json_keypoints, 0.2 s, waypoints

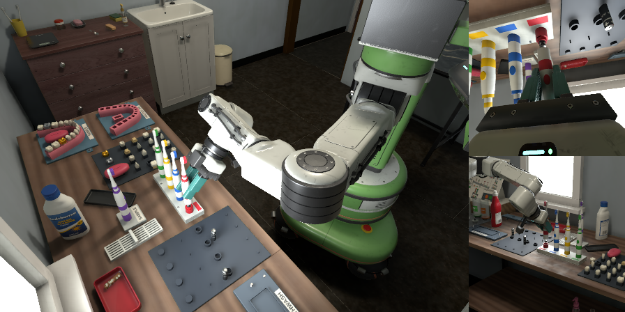R 669 -343 106, 66 -25 -71, 36 93 0, 25. Camera 1027 38 711, -61 -39 -68, -55 84 1
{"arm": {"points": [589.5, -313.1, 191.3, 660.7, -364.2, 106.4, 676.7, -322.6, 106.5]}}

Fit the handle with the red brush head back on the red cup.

{"arm": {"points": [589.6, -313.1, 183.9, 665.2, -352.9, 99.1, 672.5, -333.9, 99.1]}}
